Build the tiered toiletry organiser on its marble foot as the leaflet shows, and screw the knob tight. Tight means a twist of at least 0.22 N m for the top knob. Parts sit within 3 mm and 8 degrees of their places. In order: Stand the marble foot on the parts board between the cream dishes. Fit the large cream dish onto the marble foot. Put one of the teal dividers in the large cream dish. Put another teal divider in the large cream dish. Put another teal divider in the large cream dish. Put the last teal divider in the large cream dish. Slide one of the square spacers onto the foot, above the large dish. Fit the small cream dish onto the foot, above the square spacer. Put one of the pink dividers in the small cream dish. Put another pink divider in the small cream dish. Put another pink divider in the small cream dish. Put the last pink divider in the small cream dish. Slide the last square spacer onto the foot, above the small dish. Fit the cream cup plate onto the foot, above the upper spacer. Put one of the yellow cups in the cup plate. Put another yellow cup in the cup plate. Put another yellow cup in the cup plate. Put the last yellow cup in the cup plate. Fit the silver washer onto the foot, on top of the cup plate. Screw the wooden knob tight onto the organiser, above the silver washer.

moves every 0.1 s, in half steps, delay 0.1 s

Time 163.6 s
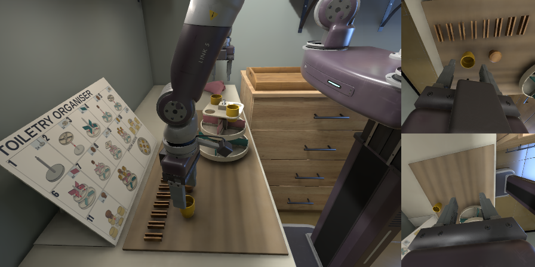C532 R521564459501600499600499496051e552445446 L490594331500600500531500595059e526477332

hold
hold
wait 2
R502498496
hold
hold
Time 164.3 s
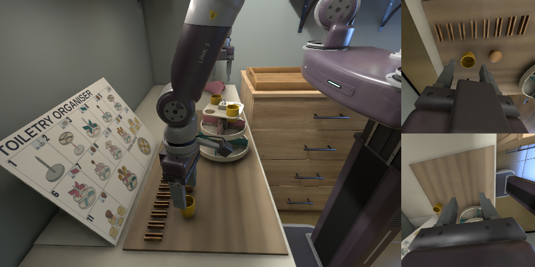C532 R521564459501600500600499495051e552445446 L490594331500600500531500595059e526477332

hold
L503512501
L503526501
L502532499
L502532499
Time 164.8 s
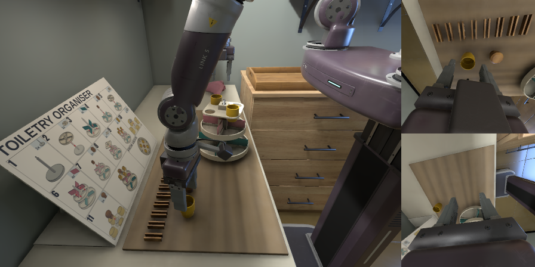C532 R521564459501600500600499496051e552445446 L490598331500600500531500595059e524481332

L502524499
L502514499
L502506499
hold
hold
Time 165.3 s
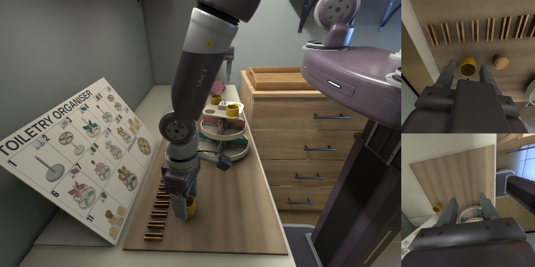C532 R521564459501600500600499496051e552445446 L490603331500600500531500595059e523485332

L503498501501500502460
L503498501501500502460
L502498499500500500460
L502498499500500500490
L502498499500500500490
L502498499500500500490
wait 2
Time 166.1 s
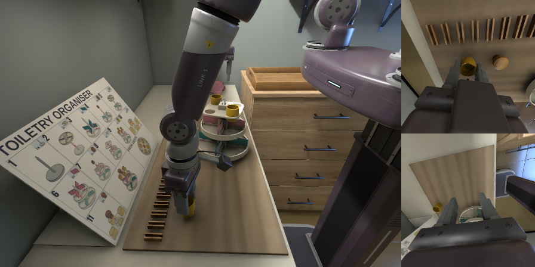C532 R521564459501600500600499496051e552445446 L490603331500600500531500595037e523485331

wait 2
L503484501
L503466501500498500500
L503440505500496500500
L506418513500494500500
L510410529500492500500
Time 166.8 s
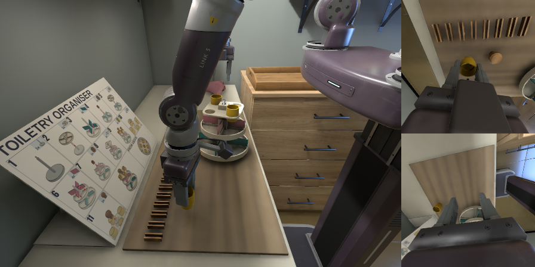C532 R521564459501600500600499496051e552445446 L490591332499600500528500596037e527474333

L514412546499492498500
L517424563501492497500
L521438575502492499500
L524450584502492499500
L528456589502492499500
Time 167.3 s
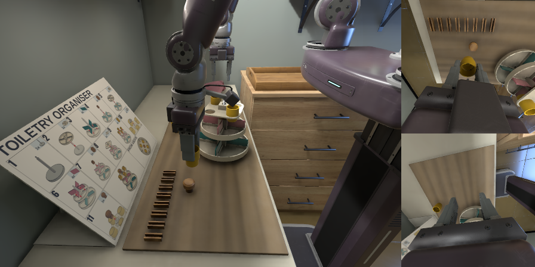C532 R521564459501600500600499496051e552445446 L495572350499600499520501598037e536458343

L526460591502494499500
L526460591502494499500
L526460591502492499500
L526462591502492499500
L526464591502494499500
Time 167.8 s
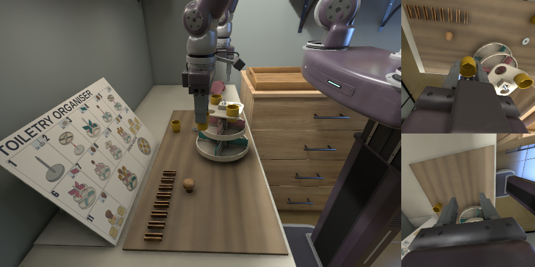C532 R521564459501600500600499496051e552445446 L501562375499600499513501599037e544452356

L525468589502494499500
L522482577502494499500
L519498557502494499500
L511508536
L505512516
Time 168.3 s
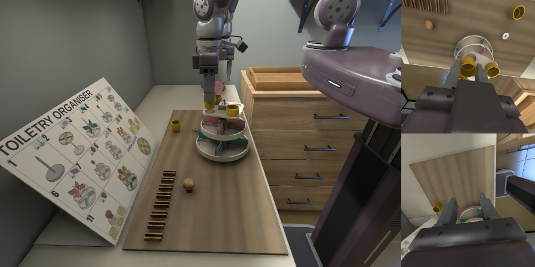C532 R521564459501600500600499496051e552445446 L506558393499600499508501600037e548453366

L502508503
hold
hold
L503498498
hold
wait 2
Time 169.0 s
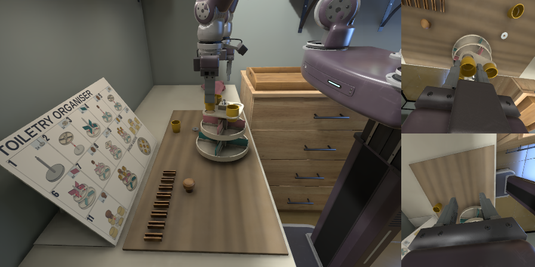C532 R521564459501600500600499496051e552445446 L506560394499600500508500600037e548454366

hold
L502498496
hold
L502498496
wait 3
L502504499
L502510499
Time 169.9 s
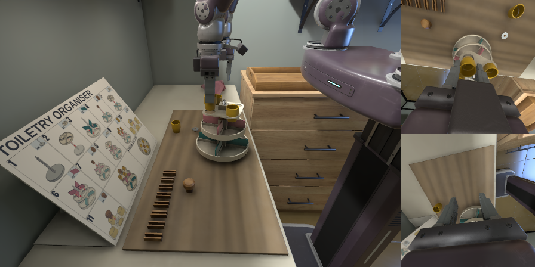C532 R521564459501600500600499496051e552445446 L506560394499600500508500600037e548454366

L501514497
L502516496
L503518498
L503520498
L503516498
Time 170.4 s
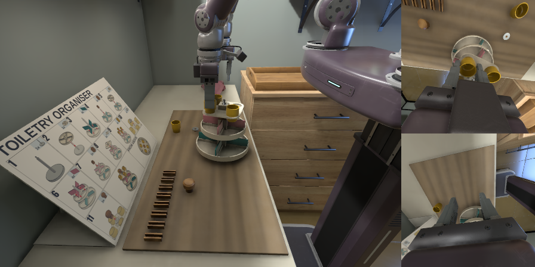C532 R521564459501600500600499496051e552445446 L506565394500600500508500600037e546457367

L503510498
hold
L501500497
L501498497
hold
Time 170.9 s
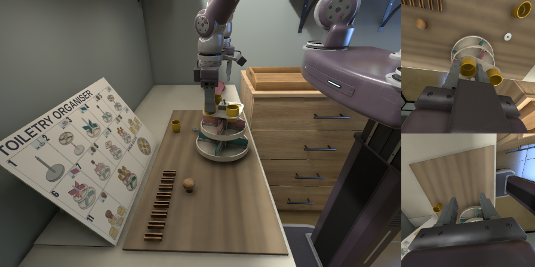C532 R521564459501600500600499496051e552445446 L506567394499600500508500600037e545458368

hold
hold
L503498498500500500514
hold
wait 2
R494502494500504500508 L502490499
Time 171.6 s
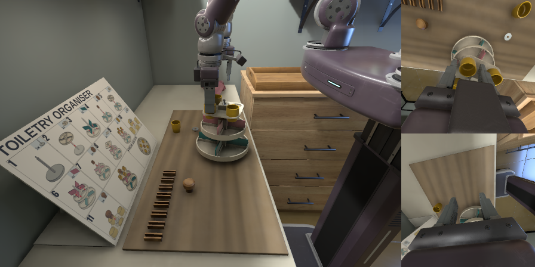C532 R521564459501600500600499496051e552445446 L506567394500600500508500600051e546458368

R481508486500508500500 L503472498
R460520476500512500500 L503456483
R437532462500520500500 L505444461
R420538455500526500500 L507452433
R412542450499528503500 L508474406
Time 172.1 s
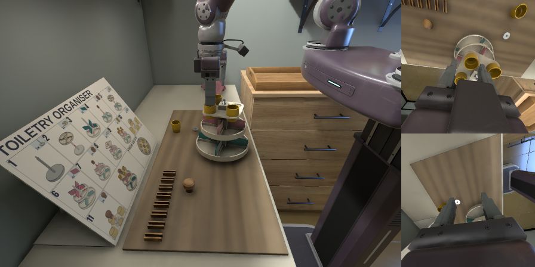C532 R510570453502600500598498483059e542454442 L507557388499600500508500600051e550449361

R412544450499528503500 L510494391
R412544450499528503500 L512504387
R413544452499528503500 L512510387
R414548453499528503500 L512512387
R425550458499524503500 L512512387
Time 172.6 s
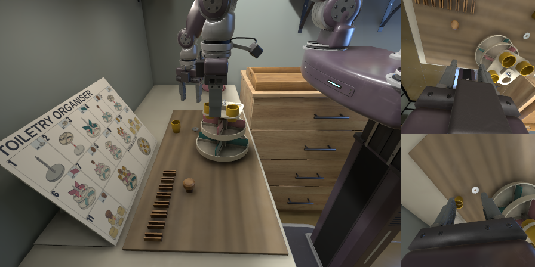C532 R485583441502600500590498457059e528475434 L509557359500600501508499600051e550444345

R442550466499520503500 L512514387
R461542478499514503500 L512514387
R481530489 L512514387
R495518496 L513512389
R500506500 L513512389
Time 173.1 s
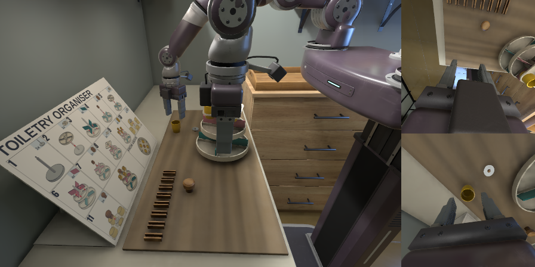C532 R473595434501600499584499446059e523490431 L512561329500600501509499600051e549444328

L511512397
L509510412496502501500
L509508434
L506504458
L503500476
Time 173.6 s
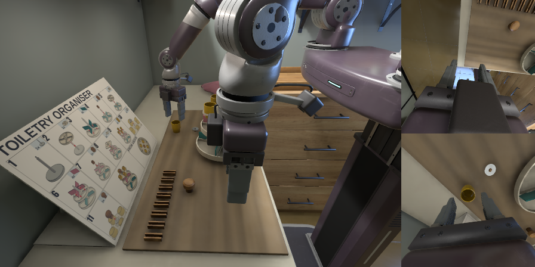C532 R473595434501600499584499446059e523490431 L515564306500600500509500600051e549447316

L503500491
L502500499500500500500
hold
L503498501
hold
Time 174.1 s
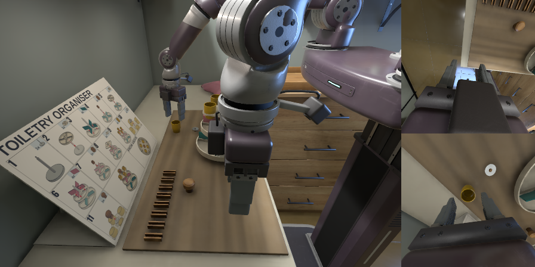C532 R473595434501600499584499446059e523490431 L515564304500600500509500600051e549447316

hold
hold
hold
L502498503
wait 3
R502512499
R502524499
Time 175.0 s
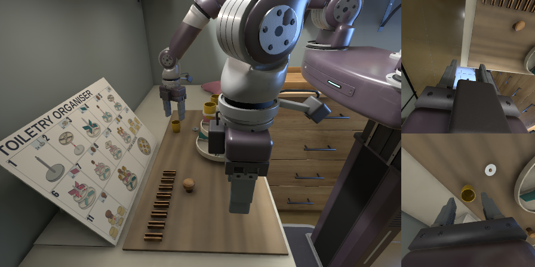C532 R473596434501600499584499446059e523491431 L515564304500600500509500600051e549447316

R501532502
R501532502
R503524501
R503514501
R503506501
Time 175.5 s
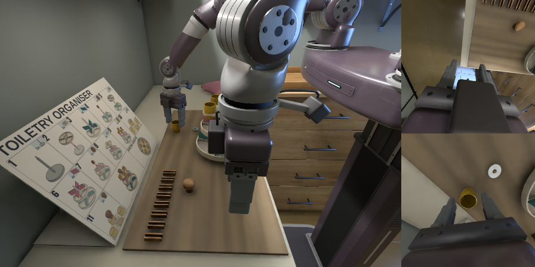C532 R473604434501600499584499446059e522498431 L515564304500600500509500600051e549447316

hold
hold
R503498501500500500460
R503498501500500500460
R503498501500500500460
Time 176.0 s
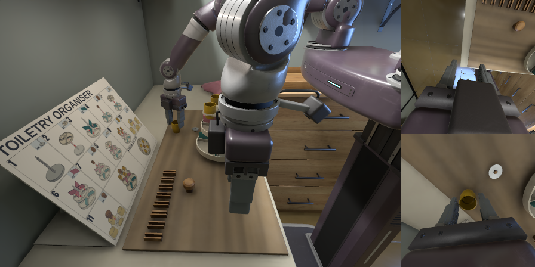C532 R473604434501600499584499446038e522498431 L515564304500600500509500600051e549447316

R503498501500500500490
R503498501500500500490
R502498499500500500490
hold
hold
R501498502
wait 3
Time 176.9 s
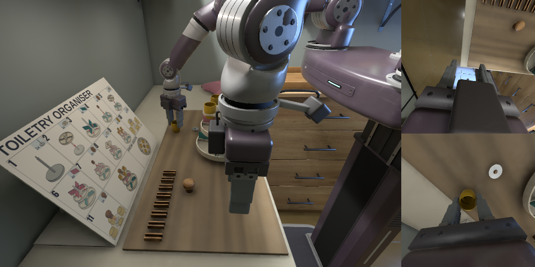C532 R473604434501600499584499446038e522498431 L515564304500600500509500600051e549447316

R503482501
R507464500
R528446496500502500500
R551434490
R569428488
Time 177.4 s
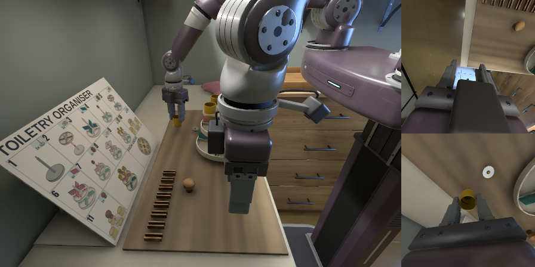C532 R478594433500600500584500445038e525484430 L515564304500600500509500600051e549447316

R581428488
R587430486501502497500
R588434485
R588434485
R588434485
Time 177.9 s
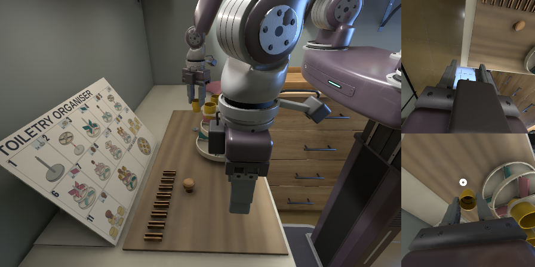C532 R501575429499600500583501444038e538458428 L515564304500600500509500600051e549447316

R588434485498502497500
R587434483
R586436474
R582440461501500497500
R565456443501502497500
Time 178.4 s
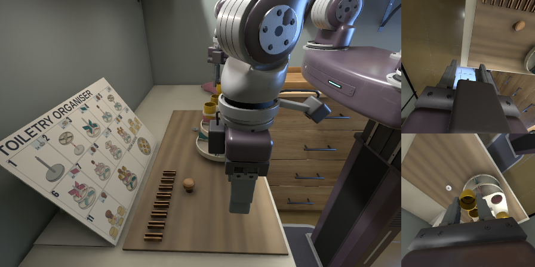C532 R523557422500600500582500443038e557438424 L515564304500600500509500600051e549447316

R546478429
R528502429 L501500502
R514522441
R505528463
R505522485
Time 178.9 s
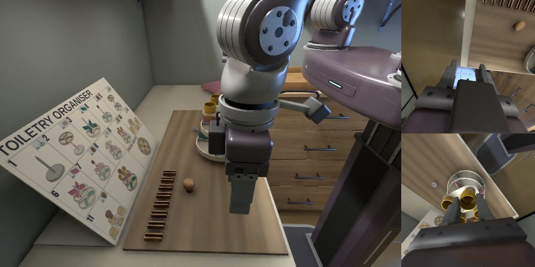C532 R530558407501600501582499443038e560438414 L515564304500600500509500600051e549447316

R503512498
hold
hold
hold
hold
hold
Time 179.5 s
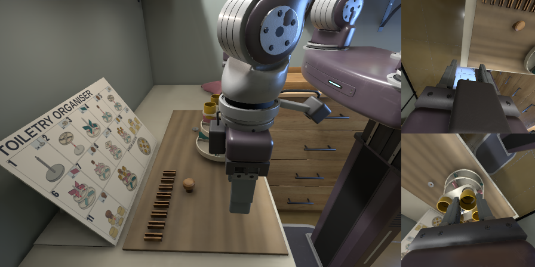C532 R530560406501600500582499443038e558439414 L515564304500600500509500600051e549447316

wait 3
R502504503
R502512503
R502514503
R501514502
R503518501
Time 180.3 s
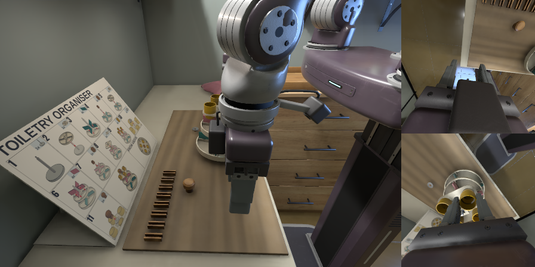C532 R530563407501600500582499443038e556441413 L515564304500600500509500600051e549447316

R503522501
R503518501
R504510502
hold
hold
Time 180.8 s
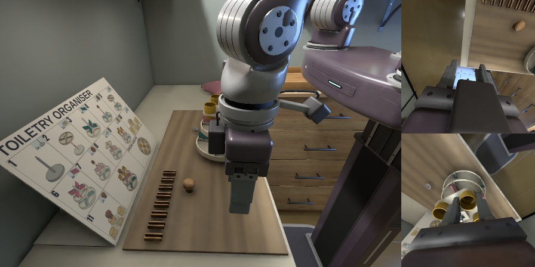C532 R530567407501600500582499443038e553444413 L515564304500600500509500600051e549447316

hold
R501500502498500501513
hold
R501498502500500500500
hold
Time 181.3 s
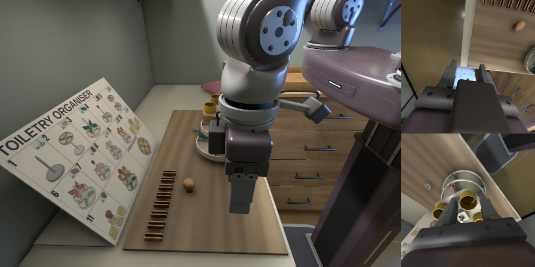C532 R530567407501600500582499443051e553444413 L515564304500600500509500600051e549447316

R503490501
R503476501
R501466516
R500466543
R489478567500500500497
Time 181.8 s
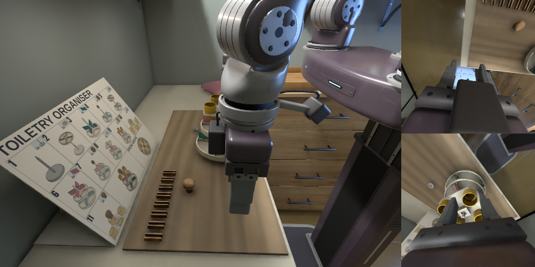C532 R530561411501600499582499443051e557440417 L515564304500600500509500600051e549447316

R472496578500498500500
R451510578
R427518564
R413526550
R405530538503498501500
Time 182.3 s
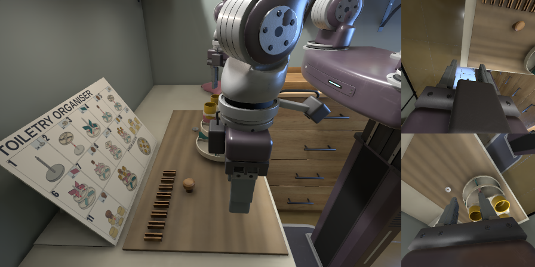C532 R514564428501600498583498444048e548446428 L515564304500600500509500600051e549447316

R412542529
R421560526
R438578522502498503500
R457592514
R478592507
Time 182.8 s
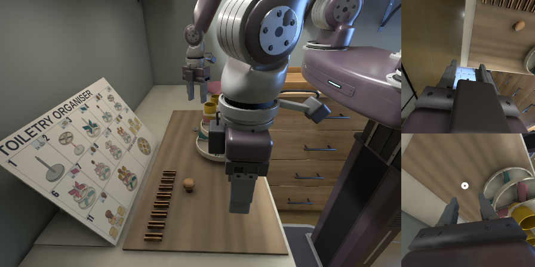C532 R495582435502600499584498445048e532467431 L515564304500600500509500600051e549447316

R492580503
R500560500
R502538499
R502522499
hold
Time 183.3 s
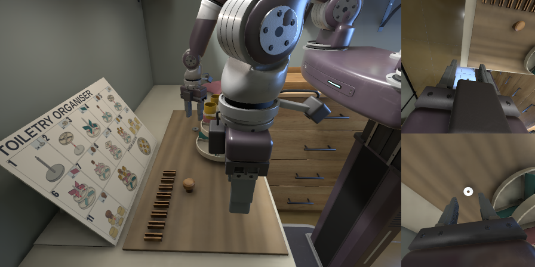C532 R493597435501600500584499445048e528479432 L515564304500600500509500600051e549447316

R503500501500498500500
hold
hold
R503510501
R503524501
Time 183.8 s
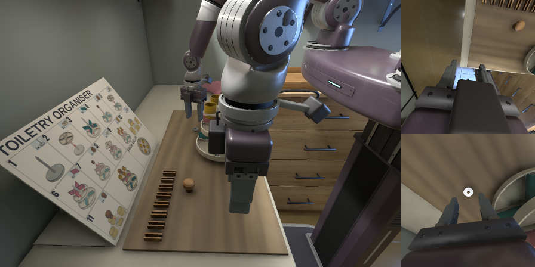C532 R494598435501600500584499446048e527480432 L515564304500600500509500600051e549447316

R502534499
R502540499
R503538501
R503530501
R503520501
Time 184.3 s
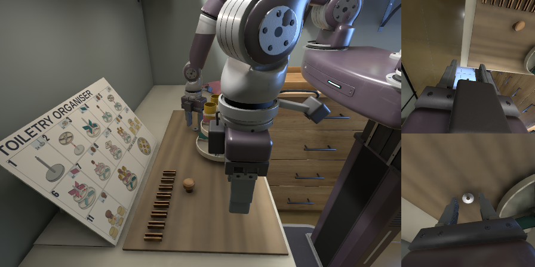C532 R494608435501600500584499446048e525489432 L515564304500600500509500600051e549447316

R502512499
hold
hold
R501498502498500501460
R501498502498500501460
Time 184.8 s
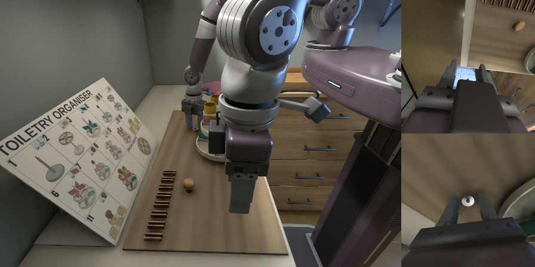C532 R494610435501600499584499446048e525491432 L515564304500600500509500600051e549447316

R503498501500500500460
R503498501500500500490
R503498501500500500490
R501498502500500500490
hold
hold
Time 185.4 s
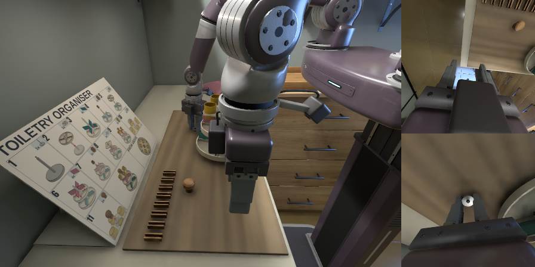C532 R494610435501600499584499446026e525491432 L515564304500600500509500600051e549447316

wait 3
R503482501
R503460501
R503432501500496500500
R502408499500492500500
R505396497500492500500
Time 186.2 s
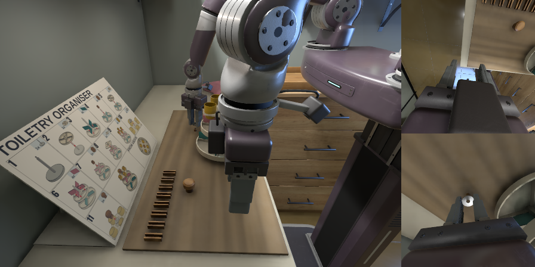C532 R494599435500600499585499447026e528478432 L515564304500600500509500600051e549447316

R511392491501492497500
R517394479501490497500
R525398469499490498500
R536408457499492498500e543420474 Le499502503
R546416446499492498500
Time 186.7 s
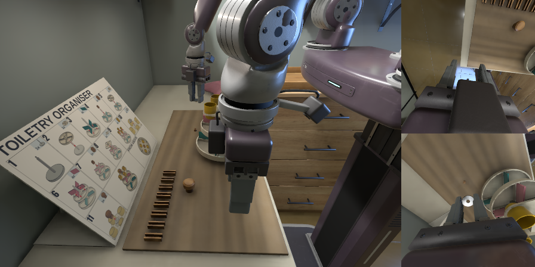C532 R497571430500600500589500455026e540454427 L515564304500600500509500600051e549447316

R551426435499490498500
R556440429499490496500
R560458424498492497500
R561476422499492498500
R554502433499492498500
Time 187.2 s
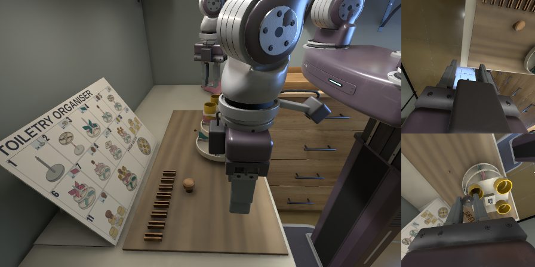C532 R512555411500600500593500462026e554441416 L515564304500600500509500600051e549447316

R541522449
R523528470497496499500
R511524488
R504512499
R504502502
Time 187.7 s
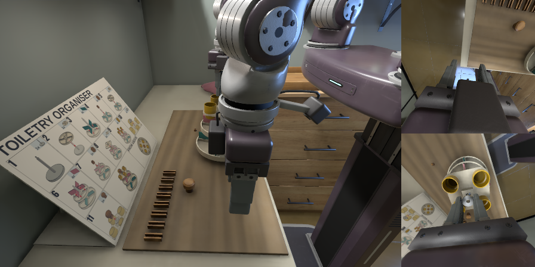C532 R519560401501600499594499466026e553443411 L515564304500600500509500600051e549447316

hold
hold
hold
hold
R501508502e500514500 Le507506503
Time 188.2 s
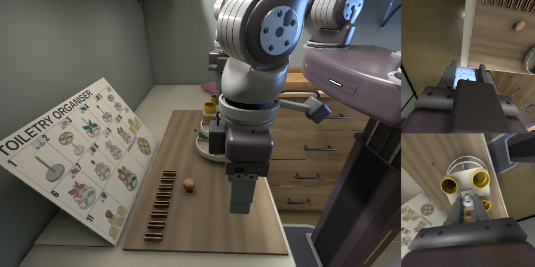C532 R519560401501600499594499466026e553443411 L515564304500600500509500600051e549447316

R503514501502500499500
R503512501
R500510500
R501514502
R503516501
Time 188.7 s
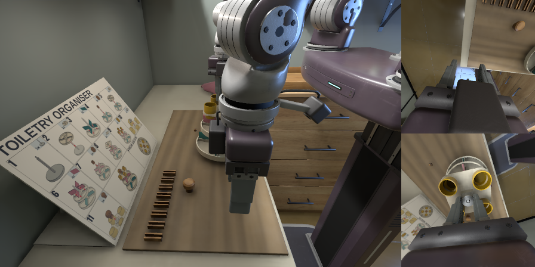C532 R519564401502600500594498466026e551446411 L515564304500600500509500600051e550448316

R503512501
R503506501
hold
hold
hold
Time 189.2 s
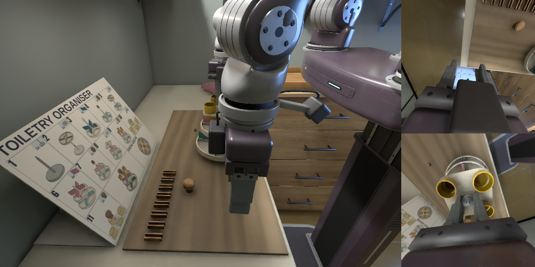C532 R519566401501600500594499466026e550447410 L515564304500600500509500600051e550448316

R501500502500500500514
hold
hold
hold
R504496502 L501498504500498500503
